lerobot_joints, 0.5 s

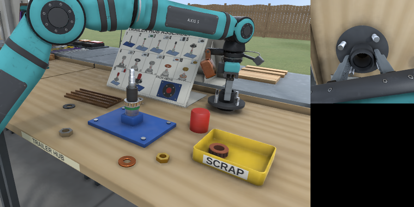R joints 27 33 64 0 83 -140, 877 -413 58, -1 0 -100, -92 -40 0, 56. Base. Camera 77 -719 325, 73 58 -36, 63 -77 3
{"j1.pos": 26.9, "j2.pos": 32.9, "j3.pos": 64.5, "j4.pos": 0.1, "j5.pos": 82.6, "j6.pos": -140.1, "grip.pos": 51, "forward.pos": 0.0, "left.pos": 0.0, "turn_left.pos": 0.0}

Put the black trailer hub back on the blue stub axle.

{"j1.pos": 27.0, "j2.pos": 23.0, "j3.pos": 68.9, "j4.pos": 0.0, "j5.pos": 87.9, "j6.pos": -135.3, "grip.pos": 42, "forward.pos": 0.0, "left.pos": 0.0, "turn_left.pos": 0.0}
